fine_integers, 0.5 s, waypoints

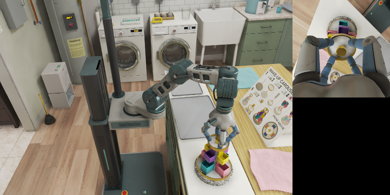R 443 -436 220, 1 -1 -100, 15 99 -1, 60, tips 0 -40 158, 39 0 158, 0 39 158, -39 0 158. Base. Camera 147 -1126 961, -1 81 -59, 100 -3 -5
44307,-43641,21961,2349,31192,-158,5991,0,-4004,15780,3862,0,15763,0,3887,15777,-3850,0,15770,0,0,0

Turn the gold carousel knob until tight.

43050,-42182,27349,-527,30190,-1980,7481,0,-4706,15774,4740,0,15747,0,4730,15753,-4646,0,15756,3,0,1
